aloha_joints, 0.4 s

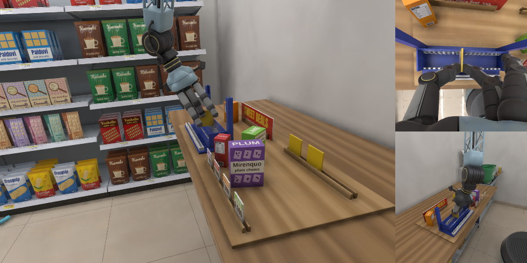R joints -14 78 21 96 71 -40 50, 685 265 903, 39 -20 -90, -32 -95 7, 0, tips 0 -11 175, 30 97 176, 0 10 177, -30 95 176. Torso joints 877. Camera 303 -426 1126, 44 83 -36, 87 -49 -7
[-0.251, 1.370, 0.367, 1.670, 1.231, -0.701, 0.876, 0.00, 0.000, -0.011, 0.175, 0.030, 0.097, 0.176, 0.000, 0.010, 0.177, -0.030, 0.095, 0.176, 0.877]

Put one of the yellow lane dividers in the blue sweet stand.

[-0.259, 1.421, 0.358, 1.627, 1.208, -0.697, 0.890, 0.00, 0.000, 0.007, 0.166, 0.030, 0.097, 0.176, 0.000, -0.020, 0.160, -0.030, 0.094, 0.177, 0.877]
